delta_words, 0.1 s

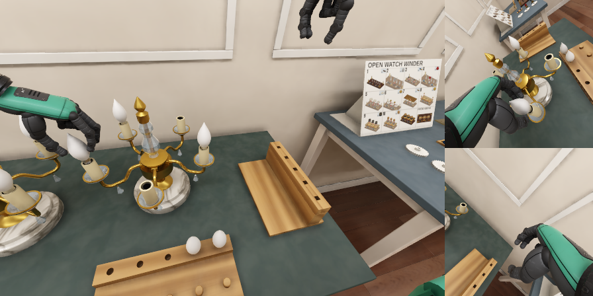R 204 52 445, -1 100 0, -44 -1 90, 44, tips 15 17 124, 24 76 125, 6 76 125, -10 40 66, -21 39 60. L -308 263 295, 1 100 1, -89 1 -46, 36, tips 14 -21 124, 24 -72 125, 6 -72 125, -10 -43 56, -22 -42 51. Base. Head -14 32. Camera 517, 3 65 76, 100 -4 0

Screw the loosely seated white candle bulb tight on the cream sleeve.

R right 1 down 1 away 1 open 1t500500500i500501500m500500500r500500500l500500500 L right 1 down 1 ccw 28 open 3t500501500i500498500m500498500r500501502l501501500 B500500500
